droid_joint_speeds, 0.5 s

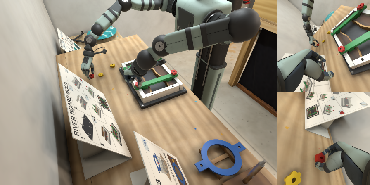R joints 102 17 40 56 11 -27 -68, 669 -121 50, 1 1 -100, 68 73 2, 14, tips 13 20 104, 13 57 105, 5 37 54, -8 34 49. L joints 135 48 38 102 27 -33 -93, 500 198 171, 0 -1 -100, -35 94 -1, 24, tips 13 -14 105, 12 -65 106, 5 -37 62, -8 -34 55. Torso joints 743. Base. Camera 670 763 681, -22 -69 -69, -92 37 -7

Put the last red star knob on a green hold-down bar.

[0.44, 0.27, 0.01, 0.80, 0.04, -0.02, -0.35, 1.00, 0.000, 0.000, 0.000, 0.000, 0.000, 0.000, 0.000, 0.000, -0.002, 0.000, 0.002, -0.002, 0.00, 0.00, 0.00, -0.01, 0.00, -0.01, 0.00, 0.70, 0.000, 0.000, 0.000, 0.000, 0.000, 0.000, 0.000, 0.000, 0.000, 0.000, 0.000, 0.000, -0.001, 0.000, 0.000, 0.000]
